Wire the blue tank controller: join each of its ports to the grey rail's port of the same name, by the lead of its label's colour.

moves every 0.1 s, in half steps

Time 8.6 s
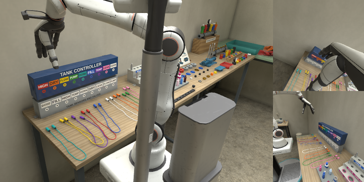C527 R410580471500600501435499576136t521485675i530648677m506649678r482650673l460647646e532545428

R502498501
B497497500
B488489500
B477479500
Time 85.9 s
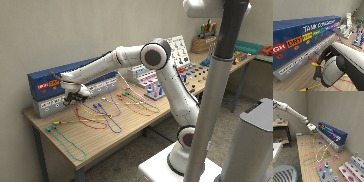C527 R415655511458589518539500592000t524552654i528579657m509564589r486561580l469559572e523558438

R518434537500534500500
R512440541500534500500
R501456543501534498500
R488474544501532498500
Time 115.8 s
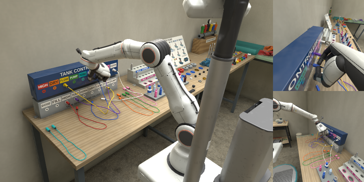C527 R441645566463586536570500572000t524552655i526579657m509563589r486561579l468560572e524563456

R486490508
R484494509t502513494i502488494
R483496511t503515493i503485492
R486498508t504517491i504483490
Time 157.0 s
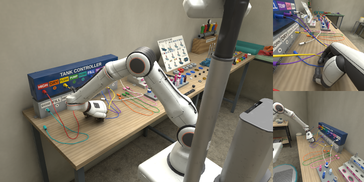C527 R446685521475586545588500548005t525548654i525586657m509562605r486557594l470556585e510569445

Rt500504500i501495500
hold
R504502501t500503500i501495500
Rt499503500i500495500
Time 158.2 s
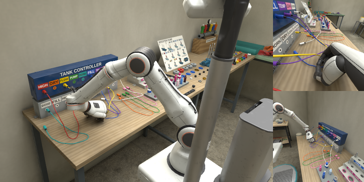C527 R446685521475585545588500548000t526556655i527573658m509562605r486557594l470556585e510568445

Rt499504497i501494496m500500497r500500497l500500498
Rt500507496i502492495m500499495r500500496l501500496
Ri502491495r500500496l501501496
Rm500500495r500500496l501501496
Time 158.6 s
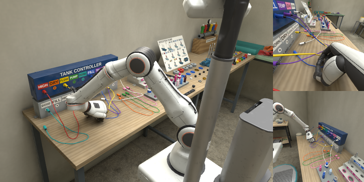C527 R446686521475586545588500548000t526555655i528573657m509561601r486557590l470557581e510569445

Rm500500495r500500496l501501496
Rm500500496r500500496
Rm500500496r500501496l500501497
Rm500500496r500501496l500501497
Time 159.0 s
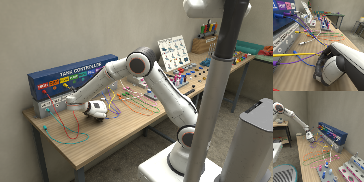C527 R446686521475586545588500548000t527555655i528572657m509561595r486557585l470558576e510569445

Rm500500496r499501496l500501497
R502500501m500501497r499501497l500501497
R503494499500502500500m500501497r499502498
R504486495500504500500m500502498r500502498l500501498
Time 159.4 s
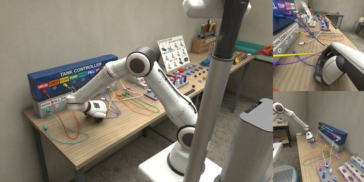C527 R446685521476586546588500547000t526555655i528572657m509562590r486559581l469559573e510569445

R506482483500506500500t499507497i500493495m500502498
R507484471500506500500t498505498i499495497r500502499
R508488460500506500500t499504498i500496497m500500501l500499501
R509492452500506500500m500499502r499500501l501499502
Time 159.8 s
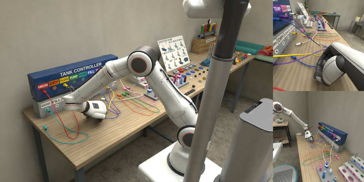C527 R448682514478586547590500543000t525555655i527573657m509563590r486561580l469559573e511567442

R512496445500506500500m500499503r500500502
R514498439500506500500t499505498i501494497
R516498435500506500500t499504498
R517498432500506500500t500505498m500501499r500500499
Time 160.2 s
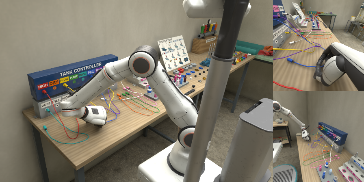C527 R450682501479585548592500539000t526555655i527573657m509563592r486561582l469559574e512565437

R517498432498506499500t499506497i501494496m500501498l500500499
R517498434498506499500i501493496r499501498
R515498437498506499500t500508496i502492495l500501499
R516498442500506500500m500500499
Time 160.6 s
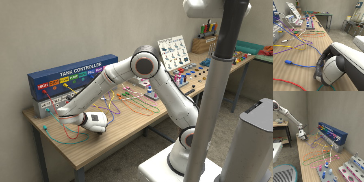C527 R454682486482585549594500535000t526555655i527573657m509564590r485561580l469559573e513563431

R513500454500506500500
R510500467498506499500r500500499
R504498482
Rt499506497i500494496
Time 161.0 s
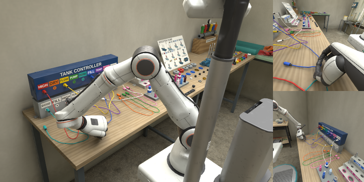C527 R455682480483585549595500532000t526555655i528573657m509564589r486561580l469560573e514563428

R502500501t498504498i499495497
Rm500500502r500500501l501499501
Ri501495497r500499502
Rm500500502l501499502
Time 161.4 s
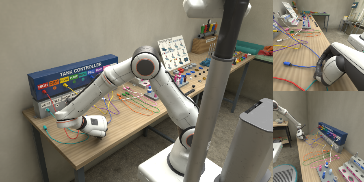C527 R455682480484586549595500532000t525555655i527573657m509564591r486560581l469559573e513563428

Rm500500502
hold
Rt499502499i500498498m500499502r500500501l501500501
Rt499492500i499510499m500500503r500497504l501498503
Rt498482500i497521499m499499509r500496506l501497505
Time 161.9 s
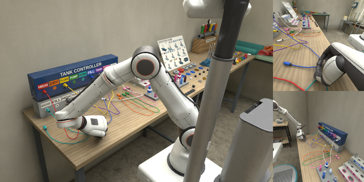C527 R455682480484586549595500532000t525554655i527575656m509563594r486559584l469558576e514563428

Rt499479502i497525500m499499506r500496506l501498508
Rt499485502m500500504r500498505
Rt500494500m500500503r500500503l500501504
Rt500498498m500500506r500501502l500500502
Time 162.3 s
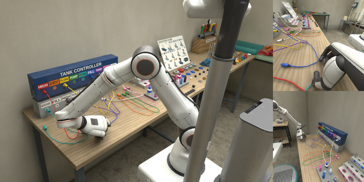C527 R455682480484586549595500532026t523533656i524599656m509562601r486555591l470556583e514563428

Rr500501502
Rr500501502
Rr500501502
hold
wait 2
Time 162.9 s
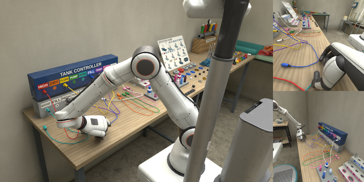C527 R455682480484586549595500532027t524532654i524600656m509562606r486557594l469555585e514563428

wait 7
R502494501
R502486501
R502478501
R502474501
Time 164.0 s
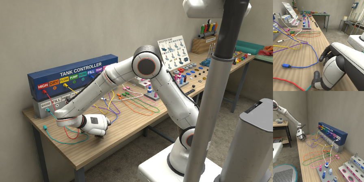C527 R455680480483586549595500532027t524532654i524600656m509562606r486557594l469555585e515562428

R503468499
R503460499
R502454501
R501450503500498500500
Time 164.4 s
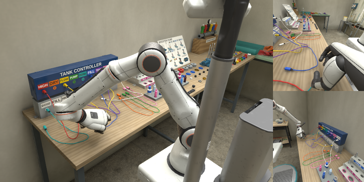C527 R455672480483586549595500533027t524532654i524600656m509562606r486557594l469555585e519559428

R498444510
R493442519502498501500
R484446532502496501500
R477456545
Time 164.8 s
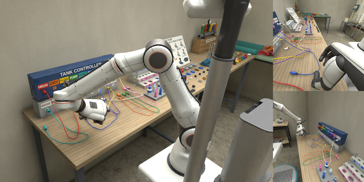C527 R453660484482586548594500535027t524532654i524600656m509562606r486557594l469555585e524556428

R476470547500498500500
R477480543
R486488531502498501500
R495494513
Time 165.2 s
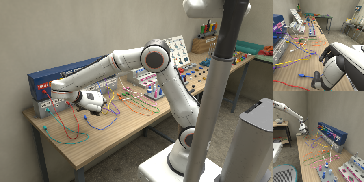C527 R448655493482586548593500536027t524533654i524600656m509562606r486557594l469555585e522558431

R501496503
hold
hold
R497512507500496500500t501508500i501494500
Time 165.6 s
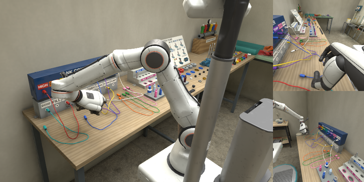C527 R448655493481586548593500536027t524533654i524600656m509562606r486557594l469555585e522557431

R491528518500492500500t501513500i501489500
R485542529500492500500t500512500i501488500
R481550533500490500500t500508500i500495500
R480554535499490502500t500498500
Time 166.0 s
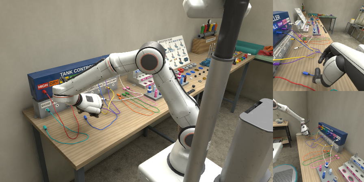C527 R444663499479586547591499542008t524546654i525588657m509562606r486557594l469555585e517561434

R480556535499490502500t500495500i500497499m500500499r500500499l501500499
R480554535501492503500t500496500i500497500m500500499r499500500l501500500
R482548532502490501500t500504500m500500501r500500501
R486542527500490500500t500504499i500498499m499500500r500501500
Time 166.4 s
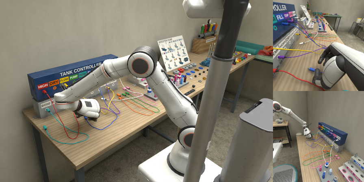C527 R439676506476586546588499548010t524543655i525587657m509562605r486557594l470555584e511566437

R490538522499492502500t500503500i500499500m500500501r500501500
R494534515i500498499
R497528507t501503499i501496498m500500497r500500497l500500498
R499522502t500501500i500499500m500501500r500499500l500500501
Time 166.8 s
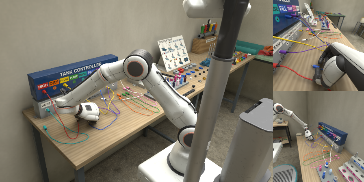C527 R437684510474586545586500551005t524546654i525585656m509561604r486558593l470555584e507570440

R502516501t500501500i500499500l501500500
Rt500500501i500502501m500500502r500500502l500500501
R504502500
Rt499500501
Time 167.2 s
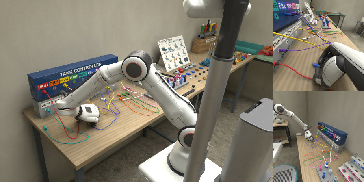C527 R436686510473585545586500551004t525548654i526586656m509562605r486557594l469555585e506571440

hold
Rt499502501i500498501
Rt499504500i500496500
Ri500495500
Rt499504500i500495500
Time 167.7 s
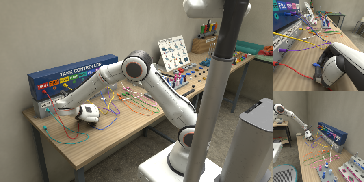C527 R436685510473585544586500551000t525550654i526582657m509561605r486557594l469555585e506571440

Rt499499500i500499500
Rt500504498i501495497m500500498r500500498l501500498
Rt501510496i502490495m500500495r500500496l501501496
Rt501513494i502487493r500500496
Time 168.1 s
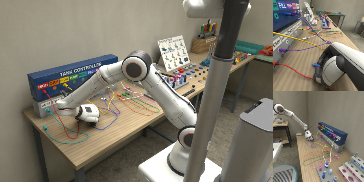C527 R436686510473585544586500551000t525552654i526580656m509562602r486557591l470556582e506571440

Rm500500495r500500496l501501496
Rt501512495i502489494m500500496r500500496l501501496
Rm500500496r500500496
Rm500500496r500501496l500501497
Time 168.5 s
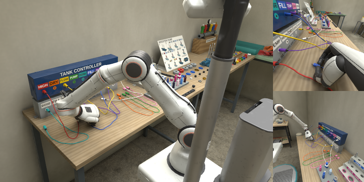C527 R436686510473585544586500551000t525552653i526579656m509562596r486557586l470557578e506571440

Rm500500496r500501496l500501497
R504492500m500500496r500501496l500501497
R505484498500498500500m500501496r499501497l500501497
R502472494497494503500t501511495i502490495m500501497r499501497
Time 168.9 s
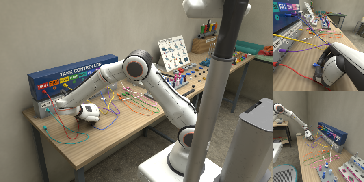C527 R437684510473586544585500552000t525552654i526579656m509562591r486558581l469559574e507570440

R497464492496492505500t500507498i501494498m500501497r499502498l500501498
R483460494495490507500t500506498m500502498
R471462493493488508500t500505498i501495498r500502499
R457466495492486510500t501505498r500502499
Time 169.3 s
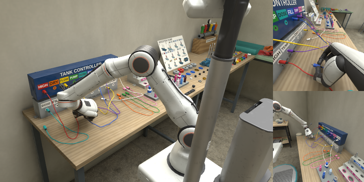C527 R431676508465586537581507559000t524552654i526580657m509564588r486560580l469560572e512565438

R446472497493486508500
R433484502493488508500t501506498i501494497
R423492512494486511500t501505498
R424498520494486511500t501507497i501493496
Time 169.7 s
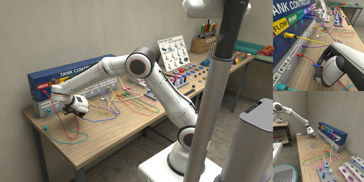C527 R415673509456585529574515566000t524552654i526580657m509564588r486561579l469560572e510568440

R429502524494486511500t501508496i501492495
R441504525495488509500t501509496i502491495
R452504525495490509500t501511495i502490494
R466502523495492507500t502512495i502489494
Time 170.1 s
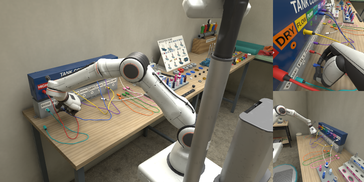C527 R402675514450584522568522570000t524552654i526580656m509564588r486561579l469560572e505574443

R478502519499496504500i502488494
R489500511t502513494
Rt502511495i502489495
Rt501507497i501493497
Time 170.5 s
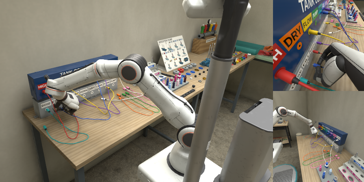C527 R399675516449584521567522571000t524552654i526580656m509564588r486561579l469560572e503576445

Rt501505498i501495498
R502498501t501507497i501493496m500500501
R495496509t501510495i502490494
R487496517500502500500t502511495i502489494
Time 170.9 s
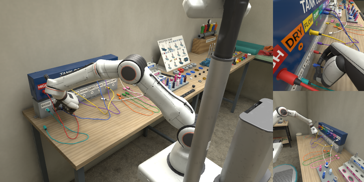C527 R398674517449583521567522571000t524552654i526580656m509564589r486561579l469560572e502577445

R485498516
R487498512t502513494i502488494
R488494510t502511495i502489495
R488490510501500503500
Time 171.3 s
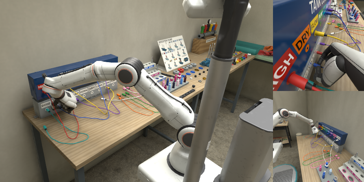C527 R395674520450584522568522570000t524552654i526580656m509564589r486561579l469560572e500581447

R485492511t502512495i502488494
R482494513t502515493i503485492
Rt503517492i503483490
R492494505t505519491i504481489
Rt506521489i505478487
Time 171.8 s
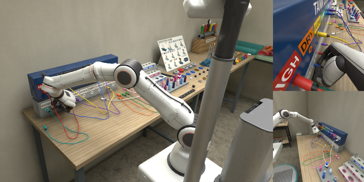C527 R394674521449583522568523570000t522553654i526580657m509564589r486561579l469560572e498583448

Rt506523487i505476485
Rt506522489i505478487m500500499
R496494500t505518492i504482490r499501499
R499494497t505513494i503486492m500500498l500501499
R501494496t504509496i502490495r500501498
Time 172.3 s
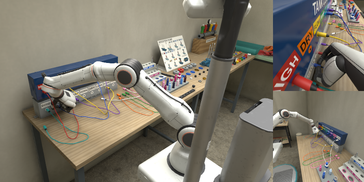C527 R394674521449583522568523570000t523553654i526580657m509564588r485562579l468560571e499582448

R504494495t503506498i501493497r500501499
Rt503504498i501494497m500500501l501499500
Rt502503499i501495498r500500501l501499501
Rt502502499i501496498m500499502r500499501
Rt501502499m500499503r500499502l501499502
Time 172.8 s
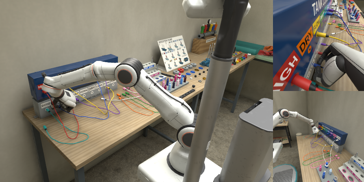C527 R394674521449583522567523570000t525553654i526581657m509564589r486561579l469560572e499581447

Rt500501499i500497498r500499502
Rt500501500i500499500m500501500r500501500l501500500
Rt500499500i500501500m500501498r500501498l500501499
hold
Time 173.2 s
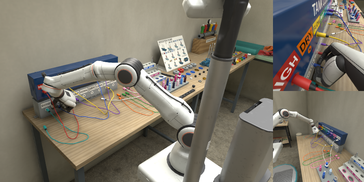C527 R394674520449583522567523571000t525552654i526582658m509564589r486562579l469560572e499581447

Rt500498500i500501499
Rt500497500i500502499
Rt500496500i500503499
R503498499i500503500
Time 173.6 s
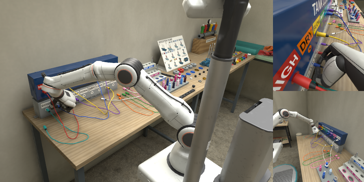C527 R394674520449583522567523571005t525549654i525585657m509564589r486561579l468560572e499581447

Rr500500501
Rm500498507r500499502l501498505
Rm500499508r500497509l501496507
Ri500499499m500500508r500498505l501497509
